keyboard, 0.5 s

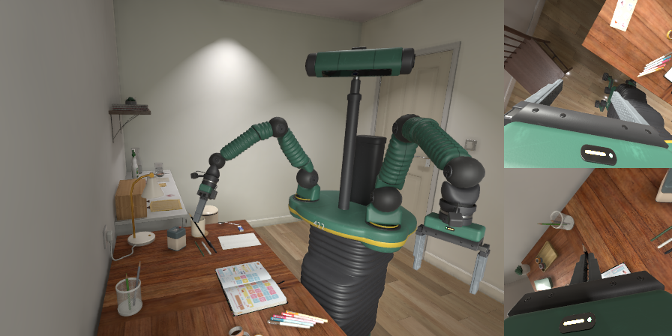R -221 465 1089, -29 88 -38, 1 40 92, 5. L 482 397 615, 0 100 0, -64 0 77, 110. Base. Camera 724, 0 22 98, 100 -2 0

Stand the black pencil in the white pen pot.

R> a51 r14 s55 i4 q12 j16 x5
